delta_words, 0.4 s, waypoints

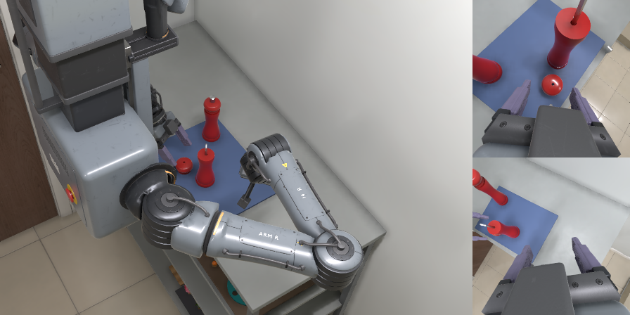R 147 1334 1000, 14 87 48, 96 0 -29, 80. L -88 1490 1202, 51 82 -26, -45 0 -89, 80. Base. Camera 1566, 4 78 62, 100 -6 0

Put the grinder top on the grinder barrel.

R right 0 tipaway 0 L right 7 up 2 away 1 cw 3 B500500500
